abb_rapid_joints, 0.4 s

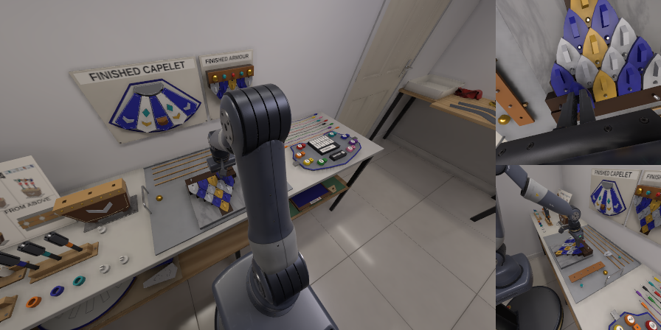R joints 3 30 95 1 47 -4, 505 -23 95, 14 1 -99, 1 100 1, 7. Torso joints 468. Base. Camera 12 115 675, 61 -33 -72, -48 -88 0
MoveAbsJ [3.4,30.0,94.8,1.1,47.3,-3.7], vmax, fine, tool0;
g_MoveTo 7.4;
Set_torso [468.1];
Set_base [0.0,0.0,0.0];

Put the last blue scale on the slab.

MoveAbsJ [3.5,31.2,95.9,1.5,44.5,-4.1], vmax, fine, tool0;
g_MoveTo 4.7;
Set_base [-0.1,-0.1,0.0];
